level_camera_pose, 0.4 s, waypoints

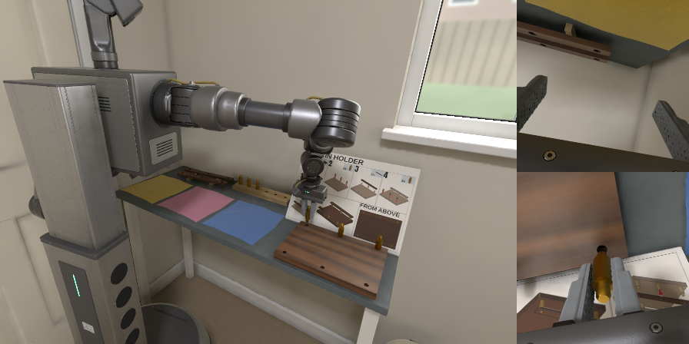R 200 501 857, 6 99 10, -85 0 52, 18. L -474 461 1225, 44 50 75, -88 6 48, 110. Base. Camera 576, 1 37 93, 100 -3 0
R550625464506599510415500552018 L382615556544550575412506548110 B500500500

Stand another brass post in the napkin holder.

R550626465507599510415500552000 L381615556544550575412506548110
